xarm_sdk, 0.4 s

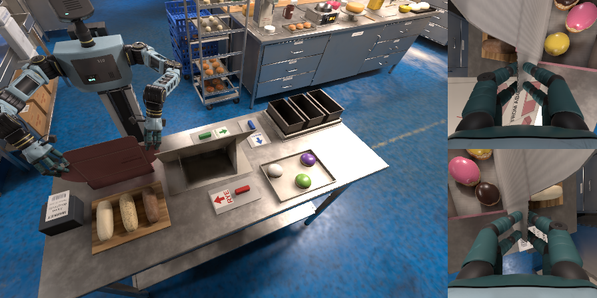R 678 -162 187, 37 35 -86, 93 -12 35, 1, tips 19 -7 132, 19 10 132, -19 9 132, -19 -8 131. L 674 176 188, 38 -34 -86, -93 -16 -35, 1, tips 19 8 132, 19 -9 132, -19 -9 132, -19 8 132. Base. Camera 1293 252 863, -58 24 -78, 36 93 2
right.set_servo_cartesian([678.4, -161.6, 187.4, 157.9, -21.8, 91.0])
right.set_gripper_position(4)
right.move_thumb(18.6, -6.9, 132.1)
right.move_index(18.6, 9.8, 132.0)
right.move_middle(-18.6, 9.0, 131.8)
right.move_ring(-18.6, -8.4, 131.2)
left.set_servo_cartesian([674.0, 176.1, 188.2, -158.1, -22.0, -88.9])
left.set_gripper_position(8)
left.move_thumb(18.6, 7.9, 131.5)
left.move_index(18.6, -9.3, 131.6)
left.move_middle(-18.6, -9.1, 131.6)
left.move_ring(-18.6, 8.1, 131.6)
base.move(0.0, 0.0, 0.0)

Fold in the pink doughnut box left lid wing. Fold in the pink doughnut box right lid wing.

right.set_servo_cartesian([670.3, -159.2, 186.7, 161.8, -22.0, 77.7])
right.set_gripper_position(0)
right.move_thumb(18.6, 8.8, 123.7)
right.move_index(18.6, -13.1, 119.3)
right.move_middle(-18.6, -13.1, 119.3)
right.move_ring(-18.6, 12.4, 119.8)
left.set_servo_cartesian([665.6, 173.9, 187.8, -161.8, -22.2, -76.0])
left.set_gripper_position(0)
left.move_thumb(18.6, -6.9, 123.4)
left.move_index(18.6, 13.4, 118.5)
left.move_middle(-18.6, 13.7, 118.4)
left.move_ring(-18.6, -14.9, 118.0)
